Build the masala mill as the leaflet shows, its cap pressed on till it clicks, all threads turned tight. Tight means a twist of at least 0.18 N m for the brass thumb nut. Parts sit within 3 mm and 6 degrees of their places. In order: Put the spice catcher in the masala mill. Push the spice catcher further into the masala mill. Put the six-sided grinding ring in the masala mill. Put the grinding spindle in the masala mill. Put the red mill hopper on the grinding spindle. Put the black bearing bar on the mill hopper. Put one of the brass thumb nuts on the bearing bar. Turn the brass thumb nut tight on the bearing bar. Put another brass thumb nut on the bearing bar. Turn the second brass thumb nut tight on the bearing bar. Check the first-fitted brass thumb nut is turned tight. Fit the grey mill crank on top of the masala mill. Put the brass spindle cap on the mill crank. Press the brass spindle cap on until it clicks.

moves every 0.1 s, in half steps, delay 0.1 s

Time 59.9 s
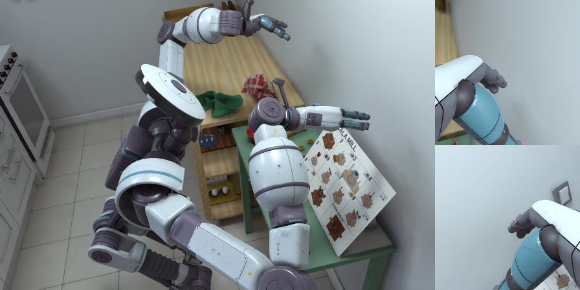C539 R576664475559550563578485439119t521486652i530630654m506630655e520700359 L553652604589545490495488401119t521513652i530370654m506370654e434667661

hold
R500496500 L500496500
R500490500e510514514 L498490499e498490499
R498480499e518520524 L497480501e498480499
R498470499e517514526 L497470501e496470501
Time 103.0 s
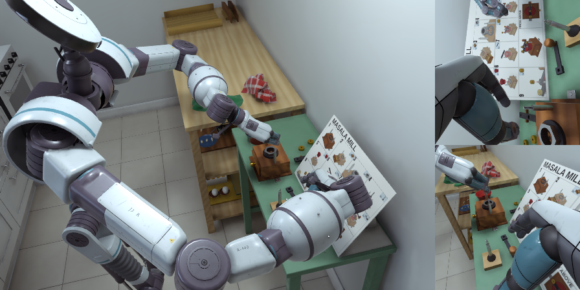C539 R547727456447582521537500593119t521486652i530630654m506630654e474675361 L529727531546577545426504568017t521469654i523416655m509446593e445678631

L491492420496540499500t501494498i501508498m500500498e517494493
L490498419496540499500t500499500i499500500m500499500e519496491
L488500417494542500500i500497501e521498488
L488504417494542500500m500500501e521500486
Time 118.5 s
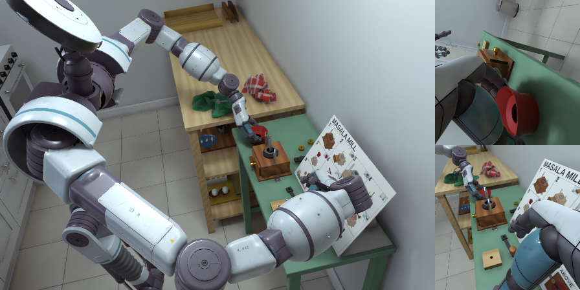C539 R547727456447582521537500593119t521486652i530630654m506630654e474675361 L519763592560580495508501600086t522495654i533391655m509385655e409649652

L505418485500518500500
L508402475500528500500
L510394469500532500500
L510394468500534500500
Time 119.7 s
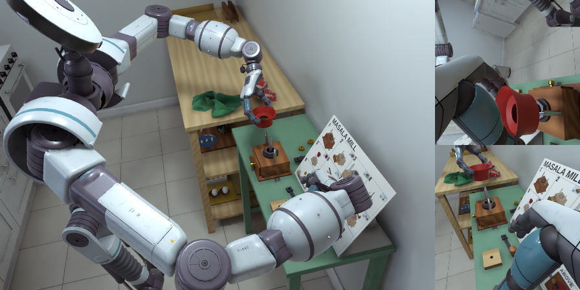C539 R547727456447582521537500593119t521486652i530630654m506630654e474675361 L526718562546579461565500576086t522495654i533391655m509386654e425644648

L517538432500520500500e571518468
L509558463500510500500e545518476
L504566489e523518486
L498566499e514522490
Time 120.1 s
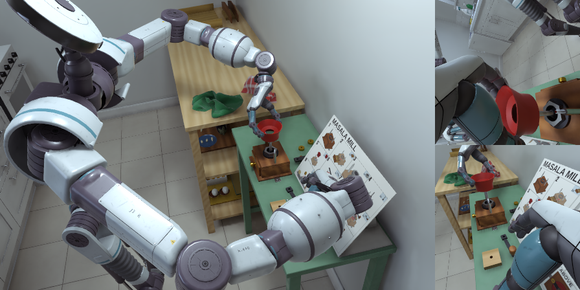C539 R547727456447582521537500593119t521486652i530630654m506630654e474676361 L530725547539580454576501565086t522495654i533391655m509386654e441648642

L497562501e509522492
L500552500e506522494
L500530500e506510495
hold
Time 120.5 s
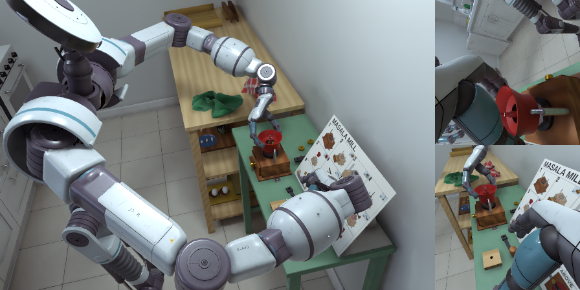C539 R547727456447582521537500593119t521486652i530630654m506630654e474675361 L530737547539580454576501565086t522495654i533391655m509386654e443652640

L500498500
hold
hold
L502500501
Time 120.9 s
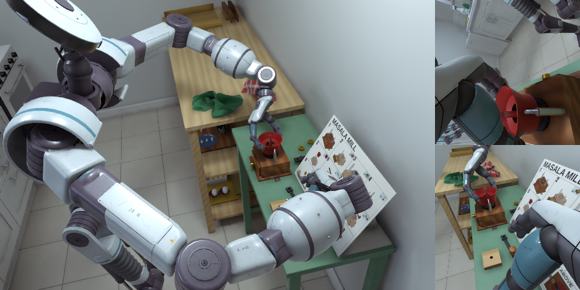C539 R547727456447582521537500593119t521486652i530630654m506630654e474675361 L530739547539580454576501565086t522495654i533391655m509386654e443653639

L504502501t499474499i500509500
L502508501498500499500
L499514502
L499518502
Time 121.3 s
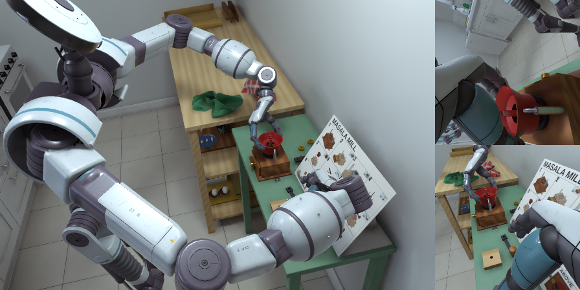C539 R547727456447582521537500593119t521486652i530630654m506630654e474675361 L530739547539579454576501565086t522495654i534391655m509386654e444653639

L500520500
L500522500
L500520500
L500512500
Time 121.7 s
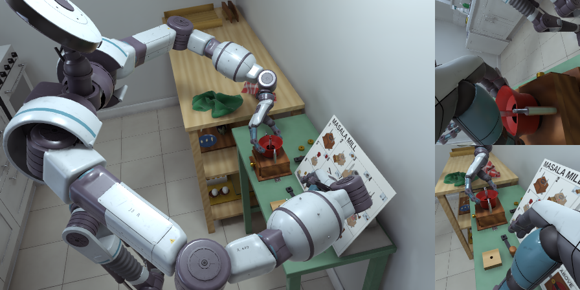C539 R547727456447582521537500593119t521486652i530630654m506630654e474675361 L530743547539579453576501565086t522495654i534391655m509386654e444655639

hold
hold
hold
L500500500t499487500i499505500m500509500
Lt500501500i500501500m500501500
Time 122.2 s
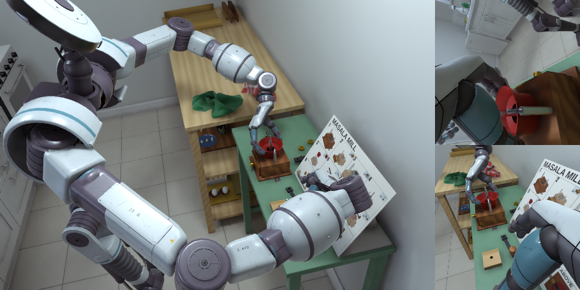C539 R547727456447582521537500593119t521486652i530630654m506630654e474675361 L530745547539579453576501565086t522495654i534391655m509386654e444656638

Li500499500m500499500
hold
Lt500499500i500499500m500499500
Lt499500500i500498500m500499500
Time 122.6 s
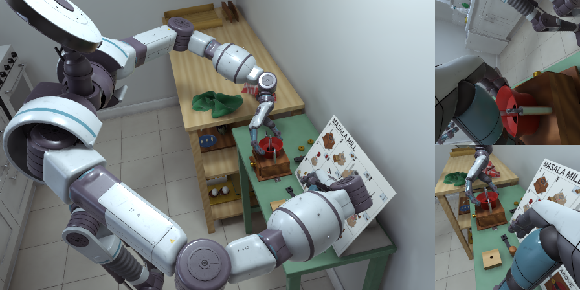C539 R547727456447582521537500593119t521486652i530630654m506630654e474675361 L530745547539579453576501565090t522497654i534390655m509384655e444656638

Lt500504500i500494500m500495500
Lt499508500i499491500m500493500
Lt499508500i499491500m500495500
Lt500504500i500495500m500499500
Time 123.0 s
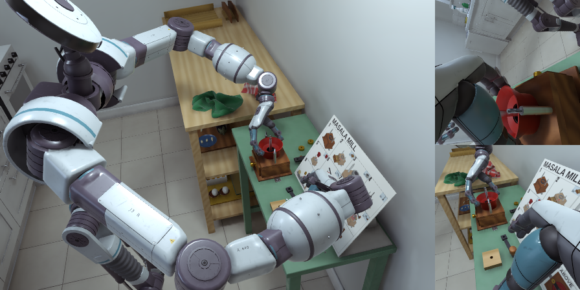C539 R547727456447582521537500593119t521486652i530630654m506630654e474675361 L530745547539579453576501565103t521503654i534382655m509378655e444656638

Lm500502500
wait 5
L494492505
L488478513
L483466520
